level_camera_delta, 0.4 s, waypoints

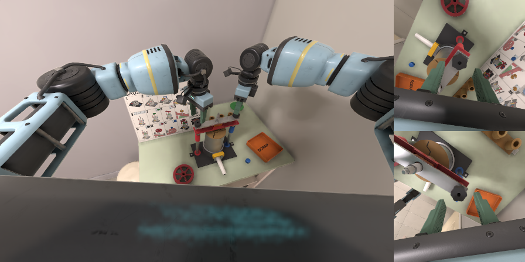R 185 383 452, 0 100 0, 45 1 89, 50. L 4 383 396, 1 100 0, -64 1 77, 50. Base. Camera 688, 0 77 64, 100 0 0

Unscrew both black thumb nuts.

R500539499500514500500 L500539500500514500500 B500500500
